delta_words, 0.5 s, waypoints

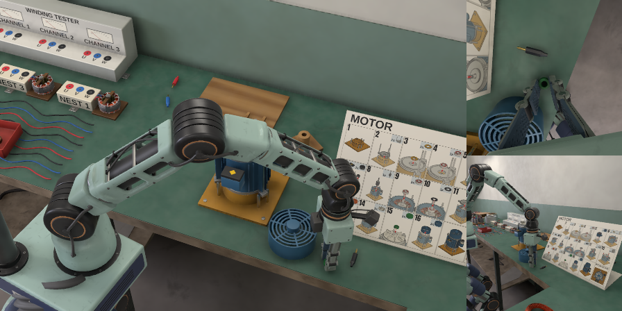R 198 1335 924, 0 100 0, 14 0 -99, 21. Camera 1358, -2 73 69, 100 2 0

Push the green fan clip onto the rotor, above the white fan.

R left 21 up 165 away 26 close 8
